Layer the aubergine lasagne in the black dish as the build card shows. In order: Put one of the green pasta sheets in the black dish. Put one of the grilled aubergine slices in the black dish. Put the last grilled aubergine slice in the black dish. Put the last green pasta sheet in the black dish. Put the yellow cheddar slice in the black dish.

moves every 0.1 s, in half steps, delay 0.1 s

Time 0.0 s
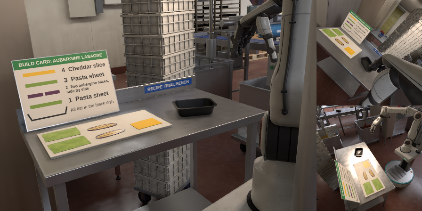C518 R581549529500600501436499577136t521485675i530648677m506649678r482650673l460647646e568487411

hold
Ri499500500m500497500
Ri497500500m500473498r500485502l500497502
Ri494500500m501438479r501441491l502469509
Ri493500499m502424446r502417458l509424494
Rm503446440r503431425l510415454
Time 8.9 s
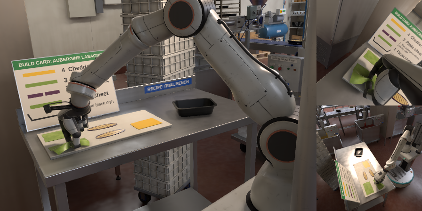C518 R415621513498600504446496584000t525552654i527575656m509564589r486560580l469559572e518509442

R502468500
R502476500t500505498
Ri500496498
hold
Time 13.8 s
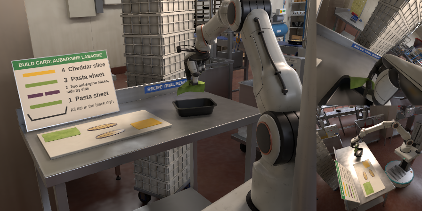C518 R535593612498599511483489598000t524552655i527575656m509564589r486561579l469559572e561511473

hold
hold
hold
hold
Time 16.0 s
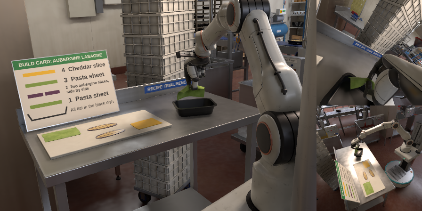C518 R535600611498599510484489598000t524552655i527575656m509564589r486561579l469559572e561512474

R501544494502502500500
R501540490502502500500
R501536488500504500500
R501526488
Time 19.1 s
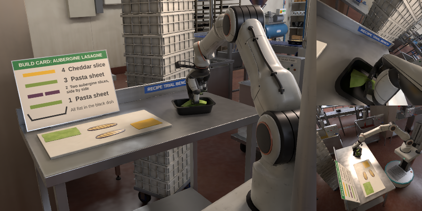C518 R537616605501599490489510599000t524552655i527575656m509564589r486561579l469559572e559520481

hold
hold
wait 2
R500490504506500501500
R499480510514500503500
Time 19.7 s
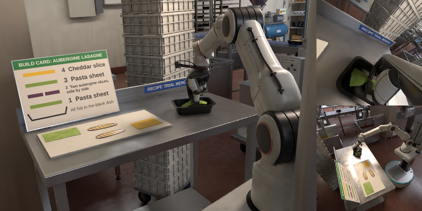C518 R537617604502599489489512599000t524552655i527575656m509564589r486561579l469559572e559520481

R498470518524500503500
R497466524530500503500
R497474528523500504500
R497486528514500503500
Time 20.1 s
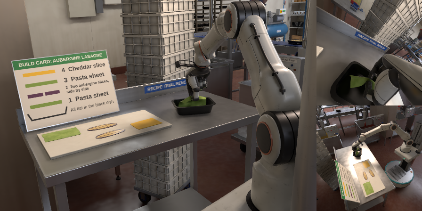C518 R536611611500600507488493599000t524552655i527575656m509564589r486561579l469559572e560515477

R499496524
R498498516
R499504506
R500514496
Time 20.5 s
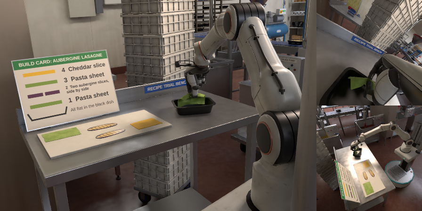C518 R536610616499599510489490599000t524552655i527575656m509564589r486561579l469559572e560518480

R501512488
R502508484500500500500
R504506477490500499500
R503512472480500498500
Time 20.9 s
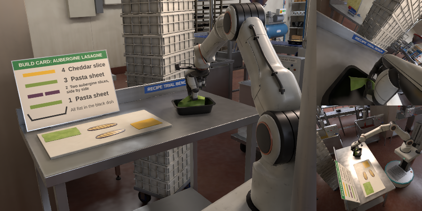C518 R536613614499599510488489599000t524552655i527575656m509564589r486561579l469559572e560517479

R503512472477500496500
R505510471477500496500
R503506476482500498500
R502504482486500497500
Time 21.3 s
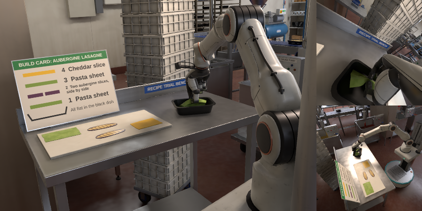C518 R537616608501600495489505599000t524552655i527575656m509564589r486561579l469559572e559519481

R501502490492500499500
hold
hold
hold
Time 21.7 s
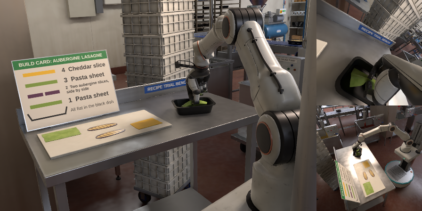C518 R537617605501599488489512599000t524552655i527575656m509564589r486561579l469559572e559521482

hold
R500496498
R500494498t501501499i500501500m500500503r500499502l501499502
R500492496t501495499i499510500m500498509r500497509l501497507
R502490496t500490500i498516500m500496512r500497508l501498508
R502478498m500499511r500498511l501498509
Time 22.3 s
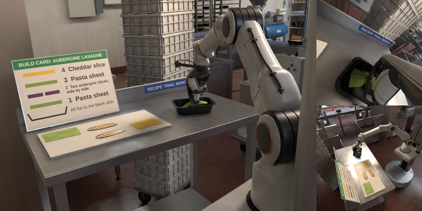C518 R537616605501599488489512599001t525550654i526581656m509562595r486558585l469557577e559521482

R498462496m500500507
R479452488500496500500r500500503l501499504
R455452479500494500500i500501500m500500503r500500502l500500502
R430466465502492500500l500500501
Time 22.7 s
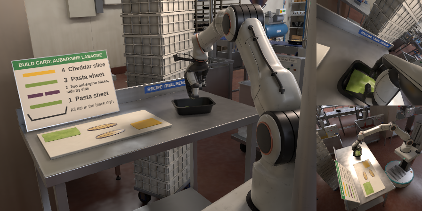C518 R534608604501599489487512598013t524542655i525591656m509561604r486557593l470555584e559518480

R411482453504490502500
R402492450504490502500
R400494450504490502500
R400498450504490502500
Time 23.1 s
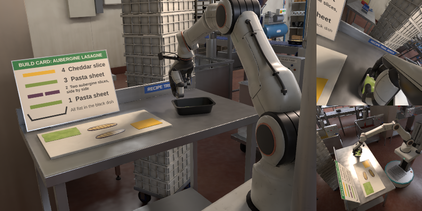C518 R514605595502600492480508598014t524542655i525592656m509561606r486557594l470556585e553512473

R402500450502490502500
R400504450502490502500
R402506450504488502500
R402508450504488504500
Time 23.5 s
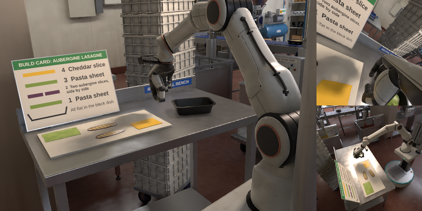C518 R492605584502600495472505596014t524542655i525592656m509561606r486557594l470556585e546509467

R404510452502490504500
R402510450502490502500
R402510450504490502500
R402510450504490504500
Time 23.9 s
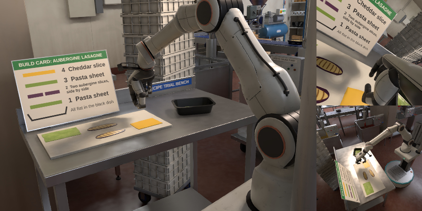C518 R468608573501600498464502593014t524542655i525592656m509561606r486557594l470556585e537510463

R409510453504490504500
R419508460502490502500
R432504467502492502500
R451504475502494502500
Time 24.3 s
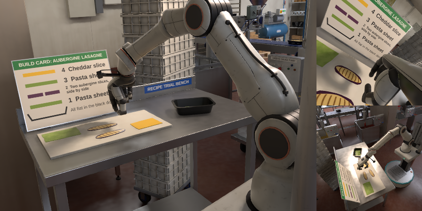C518 R451610565501600500458500591014t524542655i525592656m509561606r486557594l470556585e531511461

R468502481
R485500492500498504500
R496498496
hold
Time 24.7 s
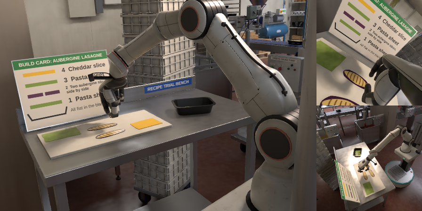C518 R444611562499600501456498590014t524542655i525592656m509561606r486557594l470556585e528513460

R502498500500500500500
R504498500
hold
R502500500
R502512500
R502526502
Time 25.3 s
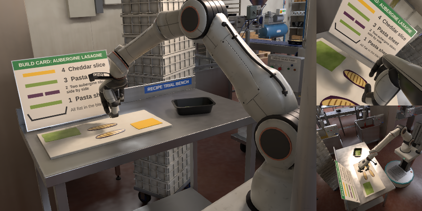C518 R444611562499600501456498590014t524542655i525592656m509561606r486557594l470556585e528513460

R502534502500498500500
R502536502
R504530502
R504524502
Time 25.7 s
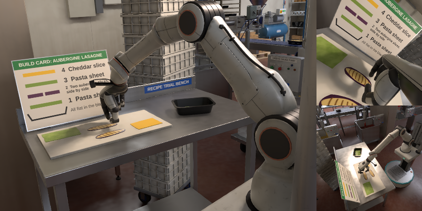C518 R444618562500600501455499589014t524542655i525592656m509561606r486557594l470556585e527515462

R502518500
R502512500
R502508500
hold
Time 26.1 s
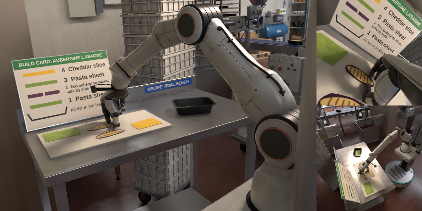C518 R444622563499600502455498589014t524542654i525592656m509561606r486557594l470556585e526517463

hold
Ri500498501
Rt500500501i500493501
R502506498500500500500t501503500i500498500m500500499r500500499
Rt501511497i501492497m500500496r500500496l500500497
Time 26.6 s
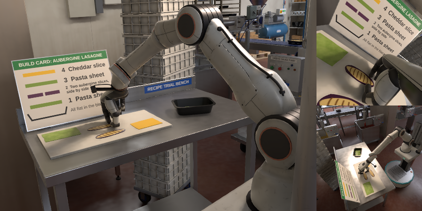C518 R444622563499600502455498589012t524541654i525588656m509561606r486557594l470556585e526517463

Rt502519494i503486493m500499495l501500496
Rt502518493i503485493m500500495r500500496l501501496
Rt501513495i502489495m500500495r500500496l501501496
Rt501511497i501491497m500500495r500500496
